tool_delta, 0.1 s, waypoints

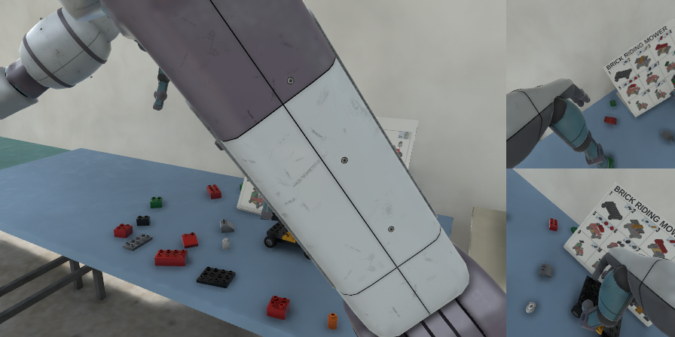R 41 372 810, -1 100 1, 28 0 96, 33, tips 23 22 139, 24 94 140, 9 56 79. L -191 141 994, 0 100 0, -56 0 -83, 119, tips 21 14 152, 30 -130 154, 6 -130 154. Base. Camera 447, 0 31 95, 100 1 0

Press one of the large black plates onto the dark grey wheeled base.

R416484495500499527484t500510498i501491498m500500500 L500500500500500500500t500500500 B501500500
